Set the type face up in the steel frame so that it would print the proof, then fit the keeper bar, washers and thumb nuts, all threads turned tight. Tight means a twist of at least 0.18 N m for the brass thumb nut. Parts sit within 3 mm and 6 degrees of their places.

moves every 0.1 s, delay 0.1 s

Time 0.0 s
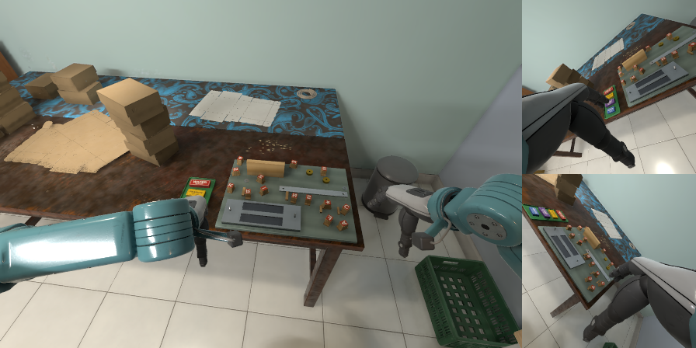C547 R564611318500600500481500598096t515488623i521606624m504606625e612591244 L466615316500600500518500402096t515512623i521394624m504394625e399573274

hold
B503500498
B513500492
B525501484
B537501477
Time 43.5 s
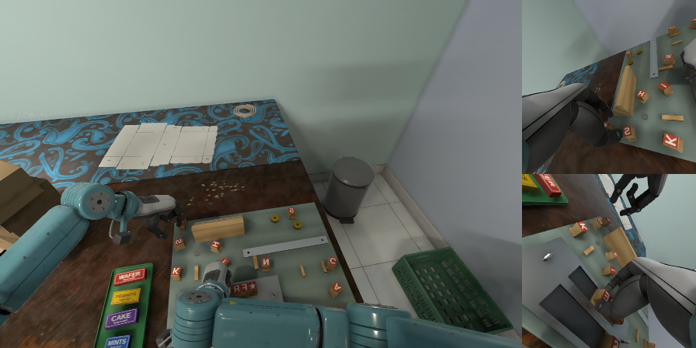C547 R478656301527596505482500598012t516527624i516564625m506545563e542609268 L439641334507600495449499414017t515476624i516431625m506457574e397594250

R501490500500500501500i500507500m500498504 L501510499502462502500
R507485501499500505500t500497500m500498507 L500511500501462503500
R514483503498500510500m500499507 L501512500501462504500
R521481504498500514500m500500506 L501512500500463504500
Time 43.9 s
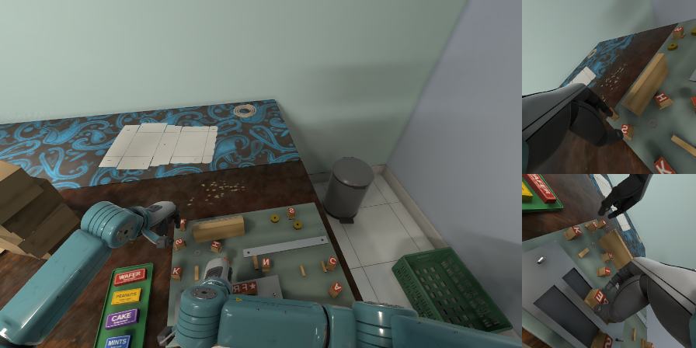C547 R480650302520598503482500598019t516522624i516571625m506542569e548609269 L439646335505600500501500400018t515476625i516430625m506457574e407603244

R524482504497500516500t499500500m500501504 L501512499500465504500
R519488503498500513500m500501503 L500512499499469504500
R512495502499500509500 L500511500499475503500
R505499502 L500510500499483502500e516502506
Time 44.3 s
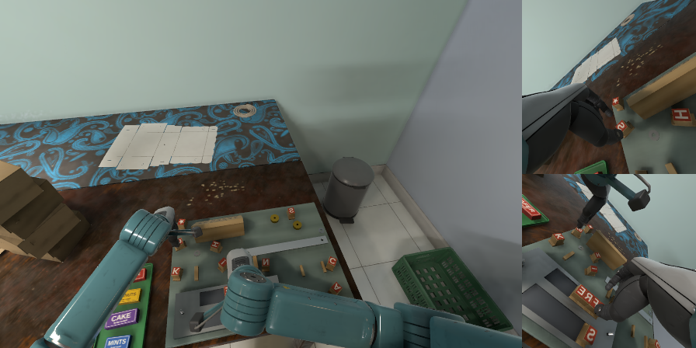C547 R487645303501600501482500598020t515522624i516571625m506543574e563610267 L439651334501600501544500410018t515476625i516430625m506457574e421608244

R502501501499500501500 L500508500499490501500e505500506
Le501499504
L500501500500499501500
hold
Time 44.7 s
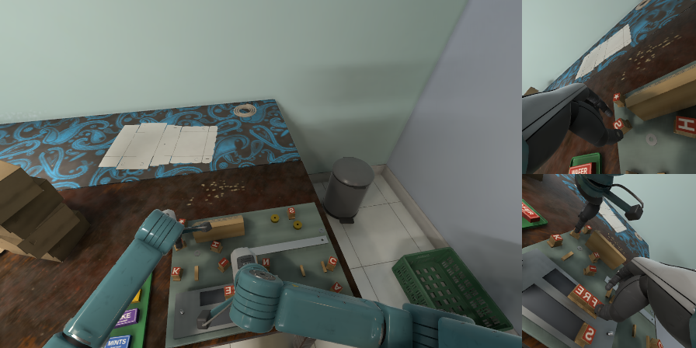C547 R488645303500600500482500598020t515522624i516571625m506544574e564610267 L439652334500600500552500415018t515476625i516430625m506457574e422608246

L500500500500500500500
L500500500
hold
hold
L500508500500502500500
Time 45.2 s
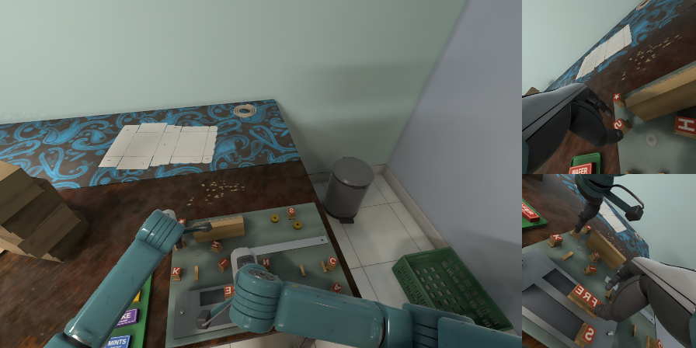C547 R488645303500600500482500598020t515522624i516571625m506544574e564610267 L439652334500600500552500415018t515476625i516430625m506457574e422608246

L500515500499503500500
L500514500
L500508501
L500504500
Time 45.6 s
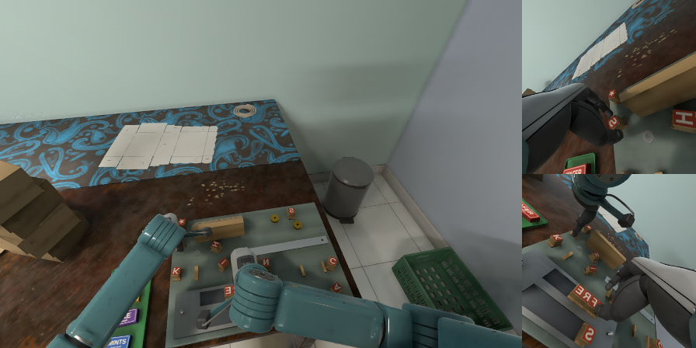C547 R488645303500600500482500598020t515522624i516571625m506544574e564610267 L439657334500600499550499413018t515476625i516430625m506457574e423608245

hold
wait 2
Lt500494500i499505500
Li500509500
Lt500494500i500504500
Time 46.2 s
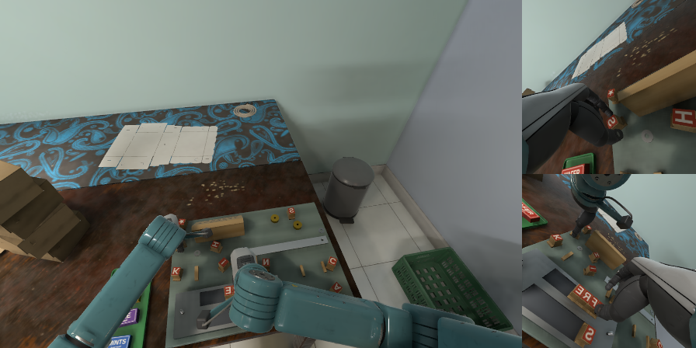C547 R488645303500600500482500598020t515522624i516571625m506544574e564610267 L439658334500600499550500413012t515472625i515434625m506457574e423608245

L500499500t500495500i500505500
L500497500t500498499
L500495498t500495498i500507498m500500499
L501495492t501491497i502510497m500500497
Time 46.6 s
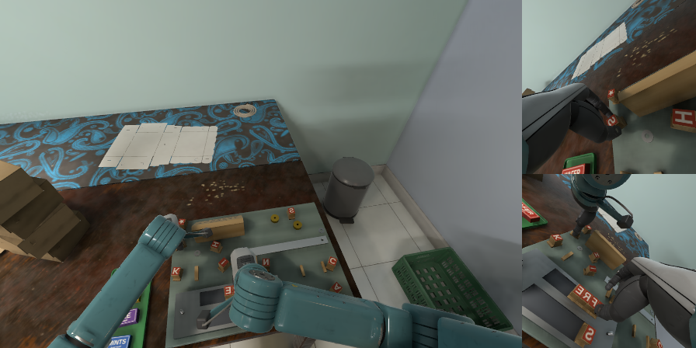C547 R488645303500600500482500598020t515522624i516571625m506544574e564610267 L439657334500600499550500413008t515469624i515437626m506457574e422609245

L502497485t501490497
L502501482m500500497
L502503485m500500497
L501504491i501509497m500500497
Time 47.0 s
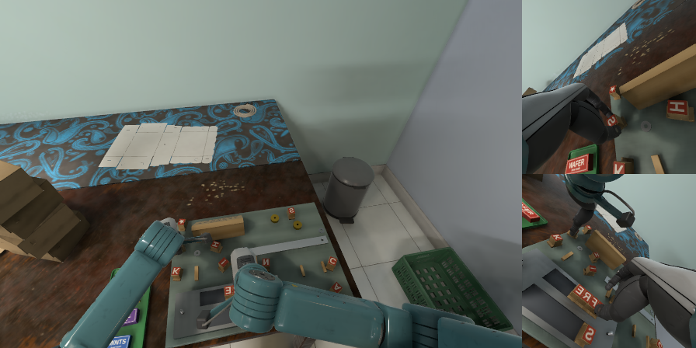C547 R488645303500600500482500598020t515522624i516571625m506544574e564610267 L440657328500600500550500413006t515468624i516438625m506456570e421610240

L500504497m500500497
L500503500
Lm500500497
hold
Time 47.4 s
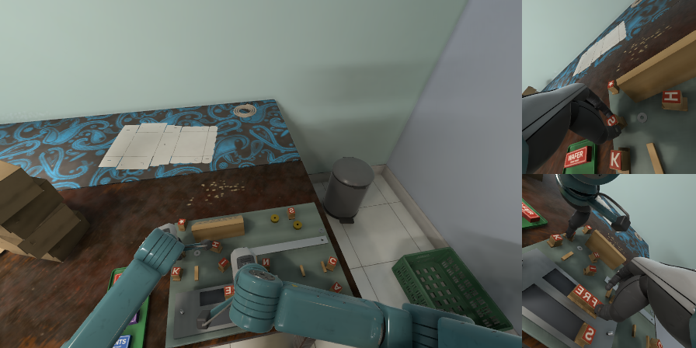C547 R488645303500600500482500598020t515522624i516571625m506544574e564610267 L440658327500600499550500413006t515468624i516439625m506456567e421610239

Lm500500497
hold
Lm500499498
hold
Lt500495499i500504499
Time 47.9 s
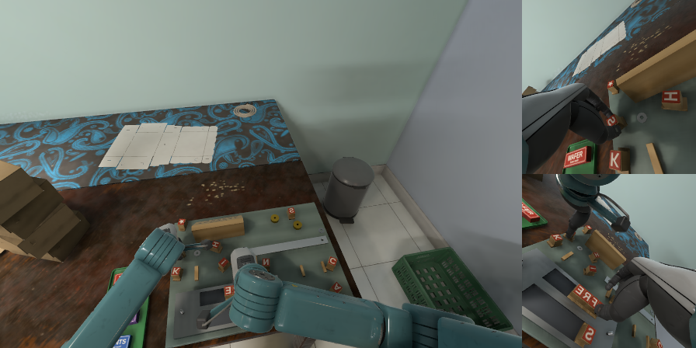C547 R488645303500600500482500598020t515522624i516571625m506544574e564610267 L440658327500600499550500413006t515468624i516438625m506455563e421610239

Lt500501500i500501500m500501501
Li500499500
Lt500502500i500499500
Lt500502500i500498500
Lt500503500i500497500
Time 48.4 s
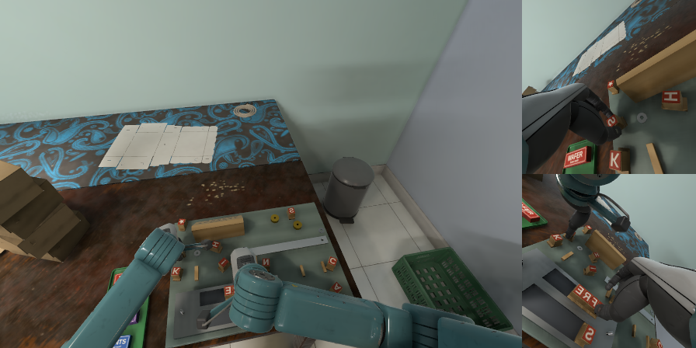C547 R488645303500600500482500598020t515522624i516571625m506544574e564610267 L440658327500600499550500413009t515471624i516436625m506456564e421610239

Lt500506500i500493500m500500502
Lm500502504
Lm500500506
Lt500502500i499498500m500500506
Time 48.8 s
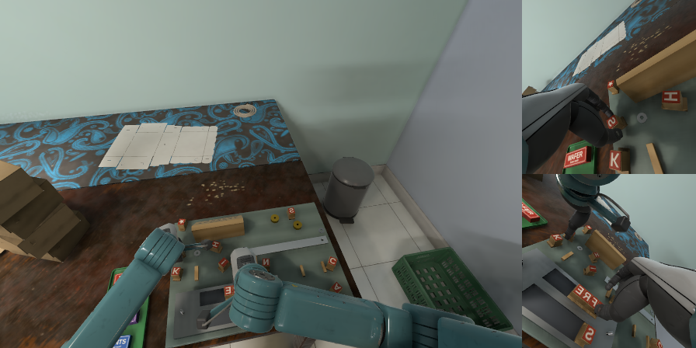C547 R488645303500600500482500598020t515522624i516571625m506544574e564610267 L440658327500600499550500413017t515476624i516430625m506458567e421610239

Lm500499506
Lm500499503
Lm500500502
Lm500500501
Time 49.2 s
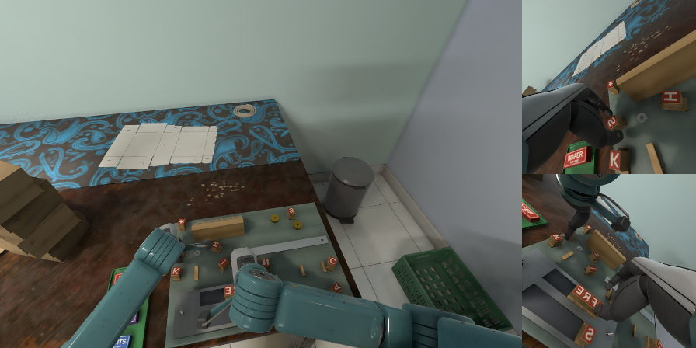C547 R488645303500600500482500598020t515522624i516571625m506544574e564610267 L440658327500600499550500413019t515477624i515429625m506457573e421610239

L500497500501501499500m500500501
L500492500501503499500
L499489500500510499500
L500490500500521498500e473493498
L500492500501530497500e463488497
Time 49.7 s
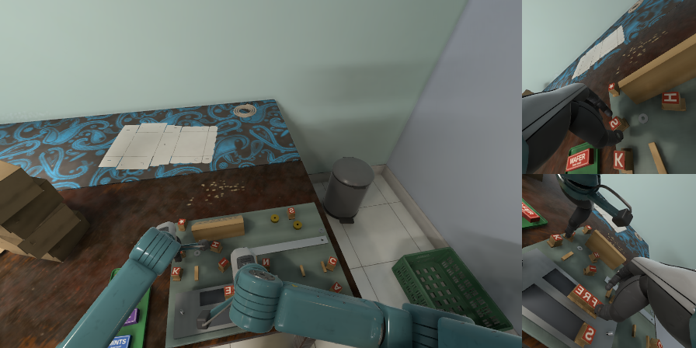C547 R488645303500600500482500598020t515522624i516571625m506544574e564610267 L440654327501600500541499409019t515477624i515429625m506457574e415609238

L499493500501535497500
L499494500500537496500
L500494501500538496500
L500495501499539496500
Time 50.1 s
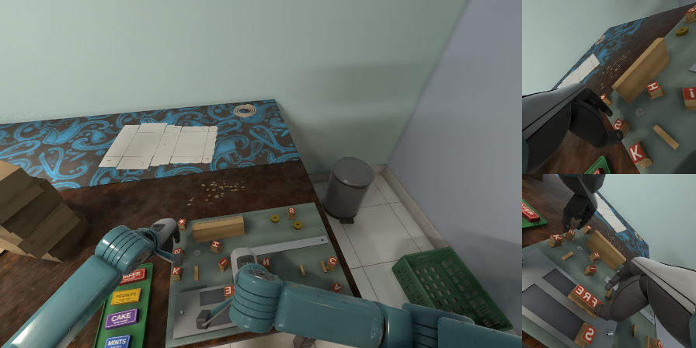C547 R488645303500600500482500598020t515522624i516571625m506544574e564610267 L440652327505600499491500400019t515477624i515429625m506457574e400601239

L499495500498539496500
L499496501498538496500
L499498501498536496500
L500500502498533497500
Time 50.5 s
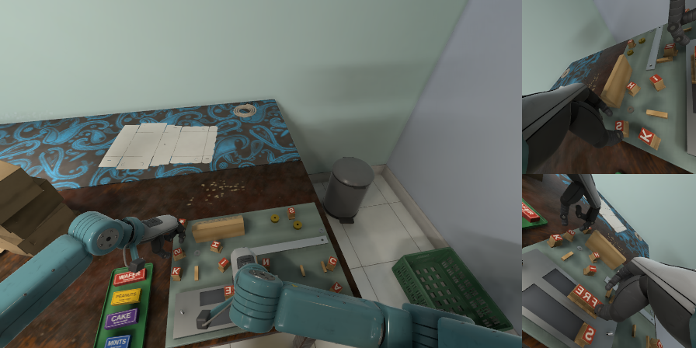C547 R488645303500600500482500598020t515522624i516571625m506544574e564610267 L440650327508599492435499424019t515477624i515429625m506457574e393592248

L501502501499528497500
L501504501499521498500
L500507500499513499500
L500507500499507500500
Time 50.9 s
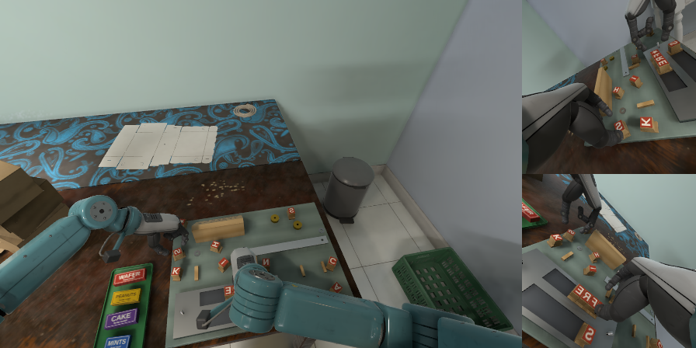C547 R488645303500600500482500598020t515522624i516571625m506544574e564610267 L440652327508599488414501448019t515477624i515429625m506457574e397590256

hold
hold
hold
hold
hold
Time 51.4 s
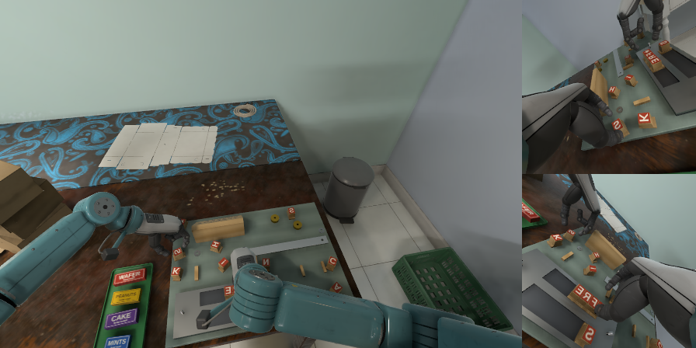C547 R488645303500600500482500598020t515522624i516571625m506544574e564610267 L440652327507599488413500450019t515477624i515429625m506457574e397590256

R501498500500498500500 L501508500500501500500t500495500i500505500
R501496501500494500500 L502515500500502500500t500490500i500511500
R502496503500484500500e516492513 L502514500t500498500i500503500
R504497505501475499500e526487520 L500508500t501494499i501507498m500500498
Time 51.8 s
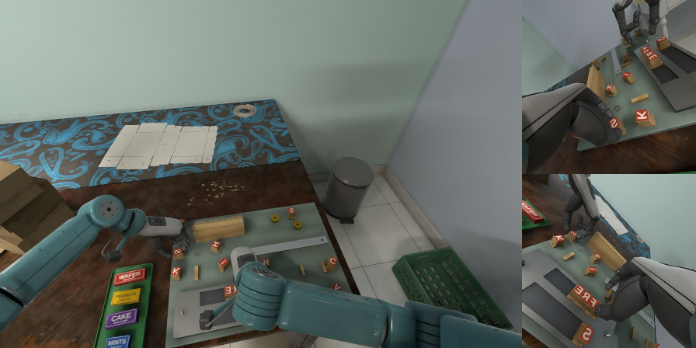C547 R488644303500600500471500596020t515522624i516571625m506544574e567609270 L440657327507599488412500452010t515471624i515436626m506457574e400591257

R506498507501468499500 L500504500t500501500i500502500m500499500
R506500507501464498500 Lt500496499i500506499
R506501507501462499500 Lt501493498i501509498m500500497
R506502507501462499500 L500499500t501490498i502510497
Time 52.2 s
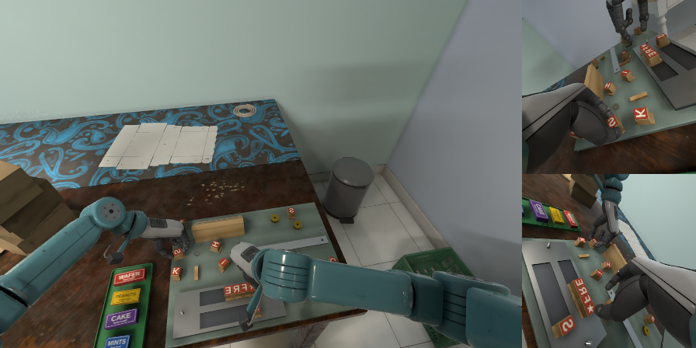C547 R490644306502600503428500570020t515522624i516571625m506544574e580600279 L440658327507599488412500452009t515471624i515438625m506456573e400591257

R506503507501462499500 L500493500
R506504507501462499500 L501486499500498500500m500500497
R506504507501462500500 L505479494501493500500m500500497
R506504507501462500500 L511477488501486499500m500500497
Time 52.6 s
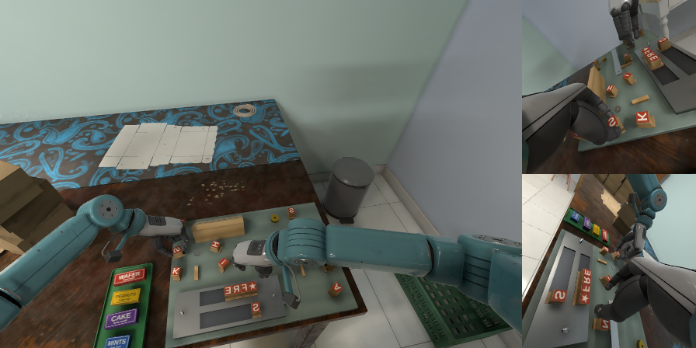C547 R493645309501600506402500521020t515522624i516571625m506544574e586588290 L441652326507599488415500448008t515470624i516438625m506456569e397591255

R507503508501463500500 L518481481502477498500
R507504508501463500500 L524488476502470497500m500500497
R507504507502462500500 L528494472503467497500
R506504507502462501500 L531498471503465497500
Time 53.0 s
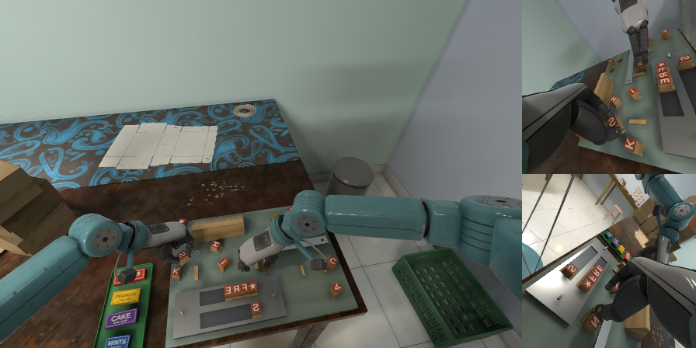C547 R496647313498600508405501468020t515522624i516571625m506544574e584579299 L451647317513599496441504419008t515470624i516438625m506456565e391594240

R506504507501462501500 L531501471504464497500m500499498e530535452
R505504506501462501500 L530502472505464498500
R506504506501461502500 L528504473504464499500
R506504507501462502500 L527507474504466500500
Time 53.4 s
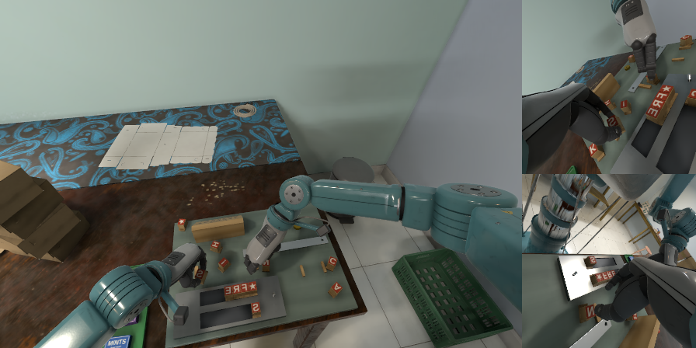C547 R498649316491599507437500423020t515522624i516571625m506544574e574579302 L464648305516598509489511401009t515470624i516438625m506455563e408609219

R506505508501463501500 L521510480503473501500
R506506507501464501500 L515511486502482501500
R505506506501469501500 L508509493501490501500
R504506505501476501500e475495505 L503506497
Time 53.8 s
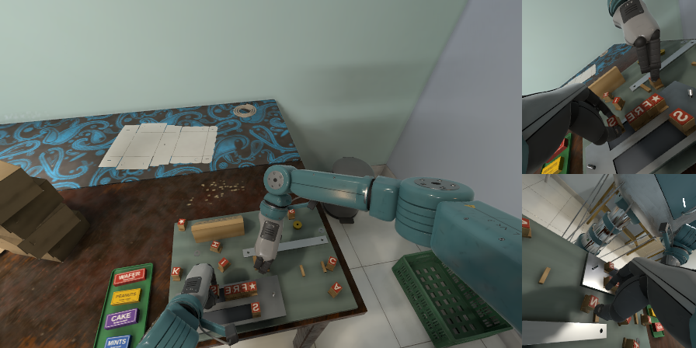C547 R501651318486599502482499402020t515522624i516571625m506544574e561578305 L470652299512598516518514403009t515470624i516438625m506455563e426614207

R502505504501484500500 L501503499
R501503502501492500500
R500502500500497500500
hold
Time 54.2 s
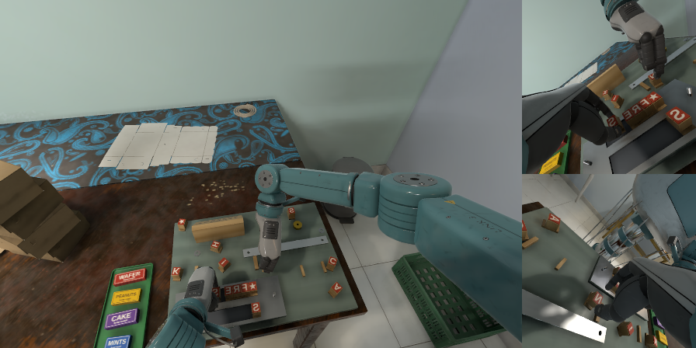C547 R501652319486599500498500400020t515522624i516571625m506544574e556577306 L470652299511598516518514403009t515470624i516438625m506455563e427614207

hold
hold
hold
L503503501
L506506502
